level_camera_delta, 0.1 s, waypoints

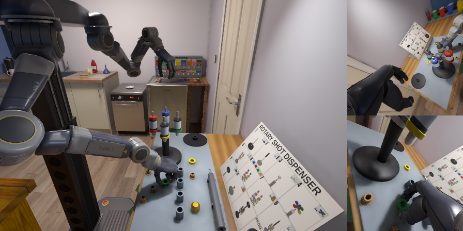R -32 539 536, 0 100 0, 84 0 55, 28, tips 15 23 125, 24 66 126, 6 67 126, -10 40 66, -21 39 60. L -41 192 938, 0 100 0, -80 0 59, 44, tips 15 -17 124, 24 -76 125, 6 -76 125, -10 -40 66, -22 -39 59. Base. Camera 565, 0 42 91, 100 0 0

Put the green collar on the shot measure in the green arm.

R500500500500501500483t502518496i499495498m499492497r500500497l501500497 L500500500499501500500t500500500i500500500m500500500r500500500l501500499 B500500500
